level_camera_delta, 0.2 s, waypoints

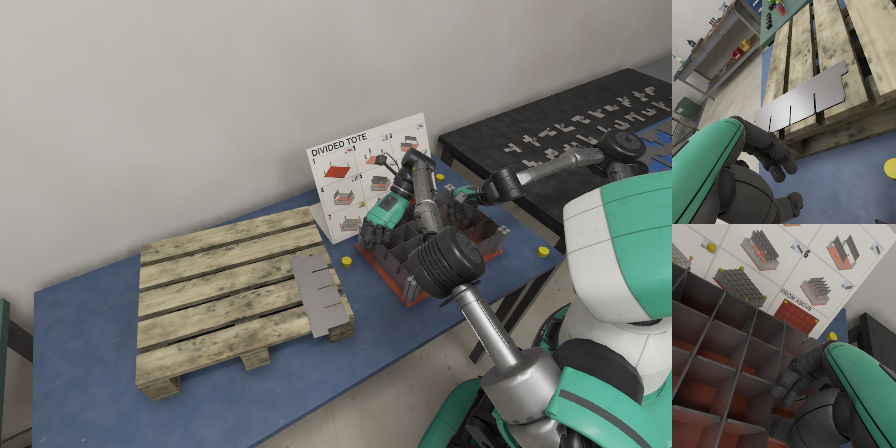R 334 716 700, 2 100 -5, -29 5 95, 13, tips 15 33 125, 24 61 125, 6 61 126, -10 40 66, -22 39 60. L 96 697 607, -3 99 -16, 76 13 64, 17, tips 15 -31 124, 23 -63 125, 6 -63 125, -10 -40 66, -21 -39 60. Base. Camera 858, 0 72 69, 100 1 0

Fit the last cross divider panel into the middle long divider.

R502500501500500501499t500500500i500500500m500500499r500500500l500500500 L502500501500500499499t500500500i501500500m500500500r500499499l500500500 B518539511
